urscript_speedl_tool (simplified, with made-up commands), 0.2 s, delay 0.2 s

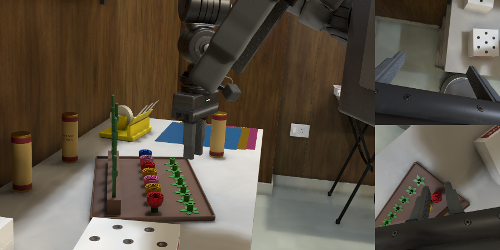R 28 280 923, 0 100 0, -48 0 -88, 26. L 34 42 385, -48 87 13, 27 0 96, 110. Base. Camera 451, 1 24 97, 100 -6 0

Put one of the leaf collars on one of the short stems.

right: speedl(in_tool([-0.078, -0.114, 0.161, 0.01, 0.00, 0.64]), a=5)
right: rq_move(195)
left: speedl(in_tool([0.000, 0.000, 0.000, 0.00, 0.00, 0.00]), a=5)
left: rq_move(0)
set_base([0.000, 0.000, 0.00])
